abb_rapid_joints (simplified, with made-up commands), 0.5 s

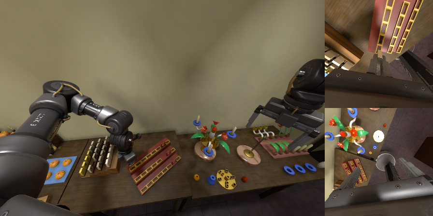R joints 142 37 -128 118 -69 34 -159, 450 -291 467, 0 0 -100, -59 -80 0, 110. L joints 92 37 -117 133 -69 -16 145, 368 250 180, 0 0 -100, -60 -80 0, 10. Torso joints 916. Camera 134 19 774, 76 17 -62, 22 -97 0
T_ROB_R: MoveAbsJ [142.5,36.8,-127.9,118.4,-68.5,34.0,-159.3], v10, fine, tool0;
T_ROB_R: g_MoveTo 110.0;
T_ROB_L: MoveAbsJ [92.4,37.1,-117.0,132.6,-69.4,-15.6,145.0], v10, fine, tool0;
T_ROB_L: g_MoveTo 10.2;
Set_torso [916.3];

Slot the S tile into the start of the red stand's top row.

T_ROB_R: MoveAbsJ [142.5,36.7,-127.8,118.4,-68.5,34.0,-159.1], v10, fine, tool0;
T_ROB_L: MoveAbsJ [87.8,37.5,-117.9,129.2,-67.7,-19.5,141.1], v60, fine, tool0;
T_ROB_L: g_MoveTo 0.4;
